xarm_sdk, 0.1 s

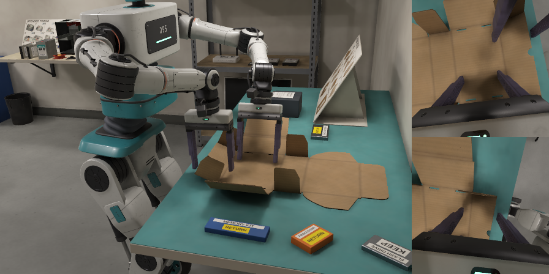R 371 -180 831, 4 0 -100, -100 -6 -4, 100. L 473 -65 818, 3 -32 -95, -100 -8 0, 100. Base. Camera 804 -1227 1379, -37 85 -38, 92 38 -5
right.set_servo_cartesian([371.0, -180.4, 830.7, -177.6, -0.2, -86.5])
right.set_gripper_position(664)
left.set_servo_cartesian([473.0, -65.3, 817.8, -180.0, -18.5, -85.6])
left.set_gripper_position(663)
base.move(0.0, 0.0, 0.0)

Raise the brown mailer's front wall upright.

right.set_servo_cartesian([381.6, -180.0, 828.9, -177.8, 0.0, -86.4])
left.set_servo_cartesian([471.6, -64.7, 805.0, -180.0, -18.1, -86.2])
left.set_gripper_position(664)
base.move(-0.1, -0.1, 0.0)
